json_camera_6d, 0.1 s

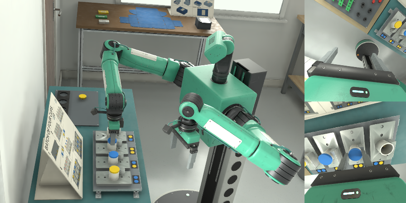R -186 177 1881, -11 85 51, -14 -52 84, 42. L 105 192 1444, -11 85 51, -45 -51 74, 110. Camera 1228, 12 -85 -51
{"right": {"position": [-0.186, 0.177, 1.881], "rotation": [-0.985, -0.024, -0.174, -0.136, -0.525, 0.840], "gripper": 0.042}, "left": {"position": [0.105, 0.192, 1.444], "rotation": [-0.886, 0.147, -0.440, -0.449, -0.505, 0.737], "gripper": 0.110}}

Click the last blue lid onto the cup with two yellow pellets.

{"right": {"position": [-0.187, 0.184, 1.886], "rotation": [-0.985, -0.023, -0.173, -0.135, -0.526, 0.840], "gripper": 0.032}, "left": {"position": [0.104, 0.192, 1.444], "rotation": [-0.886, 0.147, -0.439, -0.449, -0.505, 0.737], "gripper": 0.110}}
